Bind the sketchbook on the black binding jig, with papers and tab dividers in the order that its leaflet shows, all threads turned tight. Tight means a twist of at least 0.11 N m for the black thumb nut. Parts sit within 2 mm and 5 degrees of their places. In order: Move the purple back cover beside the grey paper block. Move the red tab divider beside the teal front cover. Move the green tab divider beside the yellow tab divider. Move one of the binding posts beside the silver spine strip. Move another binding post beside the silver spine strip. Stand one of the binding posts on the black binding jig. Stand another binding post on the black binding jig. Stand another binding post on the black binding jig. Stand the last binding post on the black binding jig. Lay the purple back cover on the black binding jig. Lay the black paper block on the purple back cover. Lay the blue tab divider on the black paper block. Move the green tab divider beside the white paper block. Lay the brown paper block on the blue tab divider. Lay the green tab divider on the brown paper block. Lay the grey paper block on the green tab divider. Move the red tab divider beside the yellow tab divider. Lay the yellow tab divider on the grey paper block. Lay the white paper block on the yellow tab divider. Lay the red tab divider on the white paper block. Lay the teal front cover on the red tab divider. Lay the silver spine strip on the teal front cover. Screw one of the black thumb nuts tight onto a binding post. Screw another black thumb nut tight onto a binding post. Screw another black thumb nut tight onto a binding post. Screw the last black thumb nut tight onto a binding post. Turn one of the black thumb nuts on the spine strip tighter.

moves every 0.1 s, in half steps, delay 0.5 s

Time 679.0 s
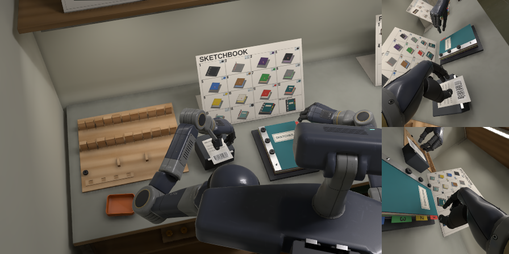C550 R595829523470583547415454525009t515530624i515564626m506544574r490540566l479539560e634801419 L510824496498600502420499440027t515474624i524432625m507433625r490459565l478461559e458792412

L398498494502464502500e496498471
L398498494502464502500e496496477
L398500494502464502500e495494481
L398498494502464502500e494492487
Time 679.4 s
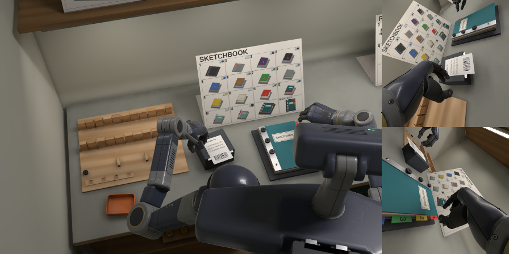C550 R595829523470583547415455525009t515530624i515564626m506544574r490540566l479539560e634801419 L487824495496600501439499421027t515474624i524432625m507433625r490459566l478461559e456793401

L398498494502464502500e493492493
L398498494502464502500e492490497
L400500494502464500500e492488501
L398498494502464502500
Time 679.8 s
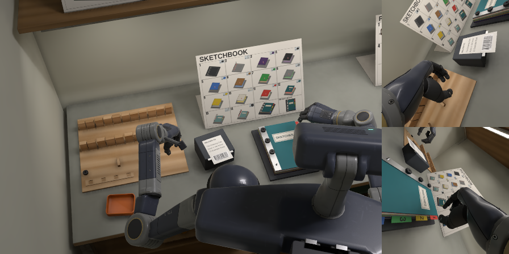C550 R595829523470583547415455525009t515530624i515564626m506544574r490540566l479539560e634801419 L464824494495600501463499407027t515474624i524432625m507433625r490459566l478461559e455792395

L398498494502464502500
L400498494502464502500
L402502493502466502500e487480516
L410508492502472502500e489480519
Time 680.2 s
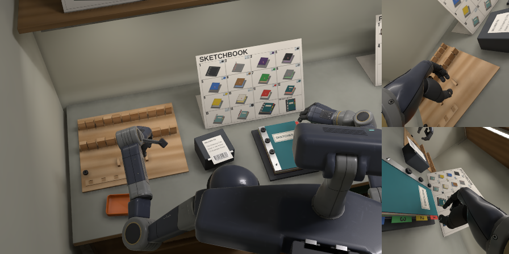C550 R595829523470583547415455525009t515530624i515564626m506544574r490540566l479539560e634801419 L441824494494600500490500400027t515474624i524432625m507433625r490459566l478461559e454790394

L420514491500480502500e493484521
L433522491500488502500e495488521
L443526489
L447528488502498502500
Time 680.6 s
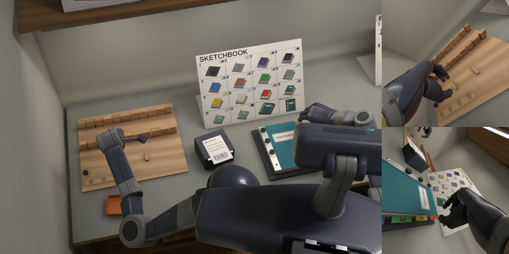C550 R595829523470583547415455525009t515530624i515564626m506544574r490540566l479539560e634801419 L418825493494600500518501402027t515474624i524432625m507433625r490459566l478461559e451787396

L451528488
L461524490
L471516491
L485508494
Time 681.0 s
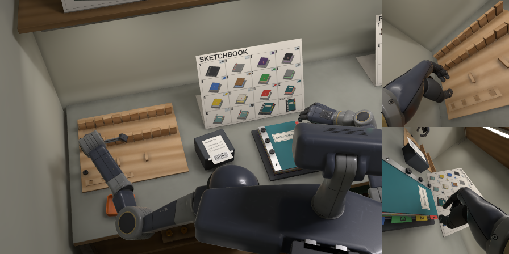C550 R595829523470583547415455525009t515530624i515564626m506544574r490540566l479539560e634801419 L401829491494600499531501405027t515474624i524432625m507433625r490459566l478461559e450784401

hold
hold
hold
hold
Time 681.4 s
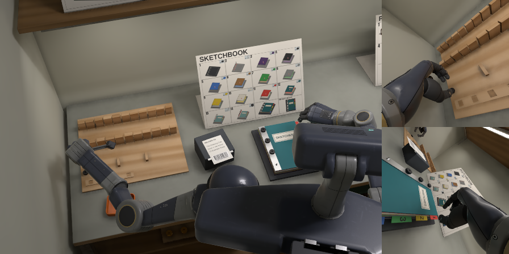C550 R595829523470583547415455525009t515530624i515564626m506544574r490540566l479539560e634801419 L391835489493600499531501405027t515474624i524432625m507433625r490459566l478461559e450782405

hold
hold
L502496498
hold
hold
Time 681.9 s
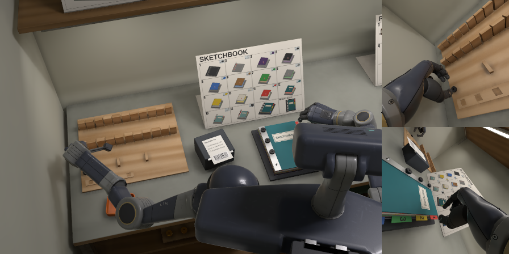C550 R595829523470583547415455525009t515530624i515564626m506544574r490540566l479539560e634801419 L389836489493600499531501405027t515474624i524432625m507433625r490459566l478461559e450782406

L502496498
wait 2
L497510493
L491524491
L491536493
L495538495
L499536496
L500528498
L502516498
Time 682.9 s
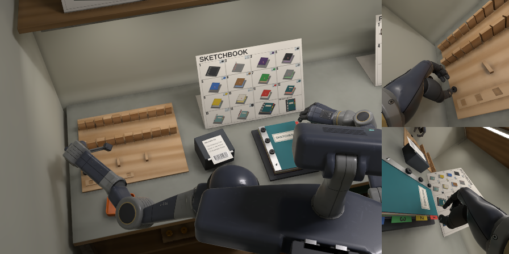C550 R595829523470583547415455525009t515530624i515564626m506544574r490540566l479539560e634801419 L389838489493600499531501405027t515474624i524432625m507433625r490459566l478461559e450783407

hold
hold
hold
Lt500496500i500503500m500503500
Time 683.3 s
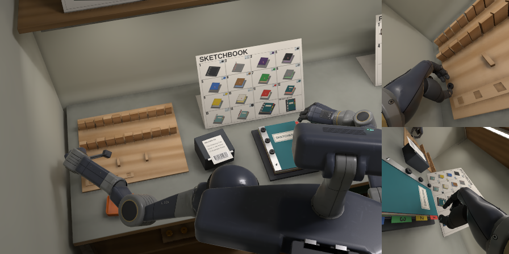C550 R595829523470583547415455525009t515530624i515564626m506544574r490540566l479539560e634801419 L387846488493600499531501405027t515474624i524432625m507433625r490459566l478461559e452784410

Lt500495500i500509500m500504500
Lt500495500i500504500m500504500
Lt500496500i500504500m500504500
Lt500496500i500502500m500504500
Lt500497499i499502500m500501500
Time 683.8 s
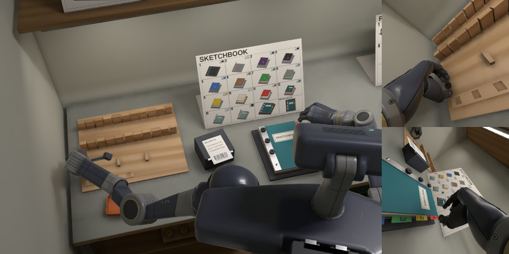C550 R595829523470583547415455525009t515530624i515564626m506544574r490540566l479539560e634801419 L387848488493600499531501405026t515474624i524432625m507433625r490459566l478461559e452785410

Lt500492497i499503499m500502498r500500498l501500498
Lt501489497i499504499m499504498r500500497
Lt501490497l501500497
Li499505498m500505498r500500497
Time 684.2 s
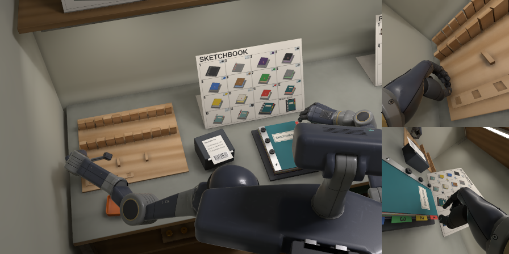C550 R595829523470583547415455525009t515530624i515564626m506544574r490540566l479539560e634801419 L387847488493600499531501405015t515469625i524439625m507438625r490459566l478461559e452785410

Li499506498m500506498r500500497l501500498
Ll500500498
Lr500500497l500500498
L502494498
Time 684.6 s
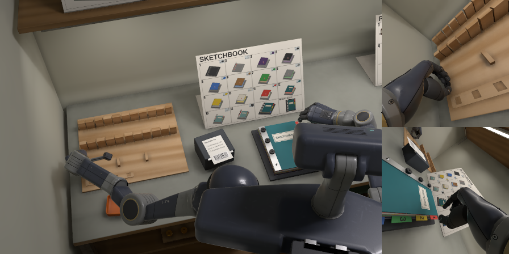C550 R595829523470583547415455525009t515530624i515564626m506544574r490540566l479539560e634801419 L387848488493600499531501405013t515466624i524439625m506438625r490459563l479460557e452785410

L504482499t501490497r500499497l500499498
L508466499
L514442498e488488476
L524426500500502500500r500499499l500499498e487484470
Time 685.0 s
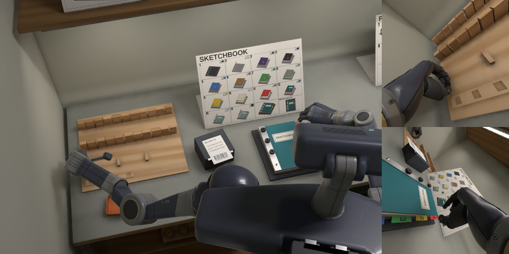C550 R595829523470583547415455525009t515530624i515564626m506544574r490540566l479539560e634801419 L387848488493600499531501405013t515467624i524440625m506438625r490460560l479460554e452785410

L544426505500504500500e491492466
L567440509500506500500
L589462512500510498500t500490497r499499499
L601480514500514498500
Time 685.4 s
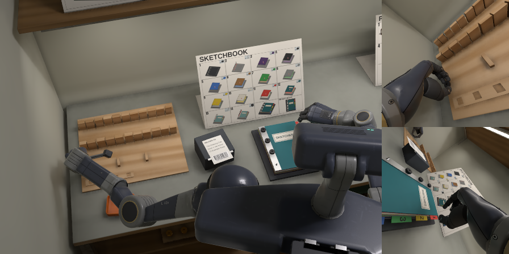C550 R595829523470583547415455525009t515530624i515564626m506544574r490540566l479539560e634801419 L389841488493600499531501405012t515467624i524440625m506438625r490459557l479459552e451784406

L605490513498514500500e511520480
L605490513498514500500e510516485
L605488515500514498500e511518494
L605490515500512498500e511518498
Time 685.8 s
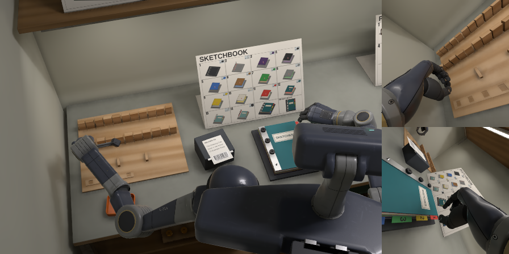C550 R595829523470583547415455525009t515530624i515564626m506544574r490540566l479539560e634801419 L402828490492600500527502404012t515467624i524440625m506438625r490458557l478459551e451785398

L605490515500512500500e510514504
L607488515500514500500e509512509
L607488513500514498500e508510513
L605490513500514498500
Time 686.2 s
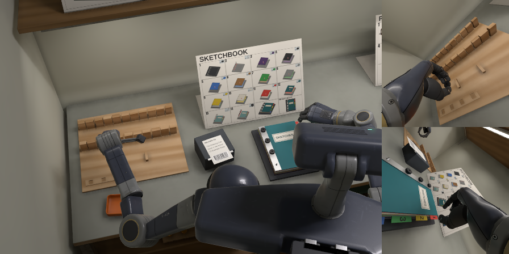C550 R595829523470583547415455525009t515530624i515564626m506544574r490540566l479539560e634801419 L426826494492600500516501401012t515467624i524440625m506438625r490457556l478459551e453789395

L605488515500514500500
L607490515498514500500
L605488515500514500500e505502535
L605488513500514498500e504498537
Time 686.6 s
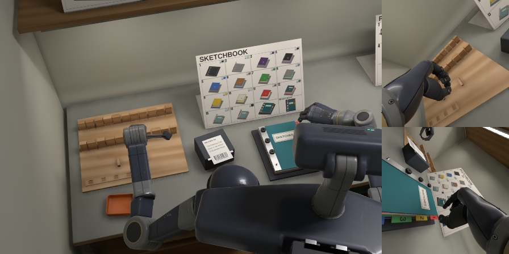C550 R595829523470583547415455525009t515530624i515564626m506544574r490540566l479539560e634801419 L449824497493600501507501400012t515467624i524440625m506438625r490457556l478459551e455793395

L606490509500514498500e508500542
L606492507500512500500e511502544
L607494501500512500500e515504545
L608496495500514500500e517506543
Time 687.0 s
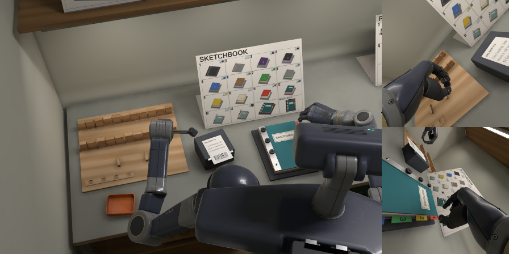C550 R595829523470583547415455525009t515530624i515564626m506544574r490540566l479539560e634801419 L472822501493600502496501400012t515467624i524440625m506438625r490457556l478459551e457794401

L605498486500514500500e520508540
L604500480500512500500e522508538
L603504474500512500500e527510537
L604506470500512500500e529512537
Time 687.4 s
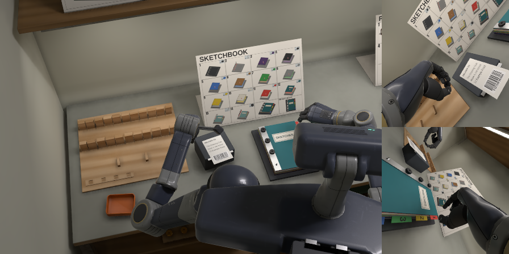C550 R595829523470583547415455525009t515530624i515564626m506544574r490540566l479539560e634801419 L495820503493600502486501401012t515467624i524440625m506438625r490457556l478459551e460795410

L603506466500512500500e530512539
L601506465500512498500e534510540
L601506465500512498500e540508543
L601506465500512500500e545506548
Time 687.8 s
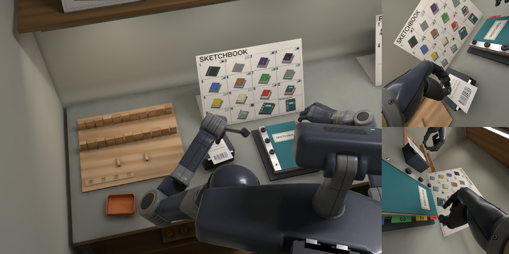C550 R595829523470583547415455525009t515530624i515564626m506544574r490540566l479539560e634801419 L518821499493600503477501403012t515467624i524440625m506438625r490457556l478459551e465797419

L601508463500512500500e551506549
L599508465500510500500e555504547
L581516472500508500500
L558524479500508500500
